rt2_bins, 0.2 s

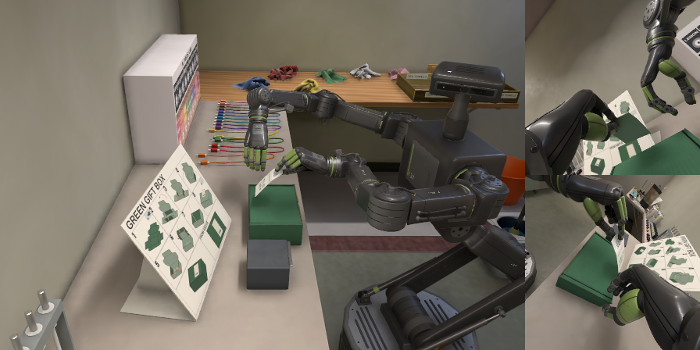R 577 -172 143, 0 0 -100, 20 98 0, 24, tips 15 28 124, 21 66 126, 4 67 125, -13 67 122, -27 69 109. L 540 -37 190, 84 -9 -53, -53 7 -85, 0, tips 15 -43 124, 16 -54 125, 6 -45 65, -10 -42 58, -22 -41 52. Base. Camera 779 1073 804, -14 -86 -49, -99 15 2

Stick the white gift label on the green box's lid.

0 128 128 128 128 128 128 192 128 128 128 128 128 128 128 128 128 128 128 128 128 128 128 128 118 123 128 128 128 255 128 128 128 128 128 128 128 128 128 128 128 128 128 128 128 128 128 128
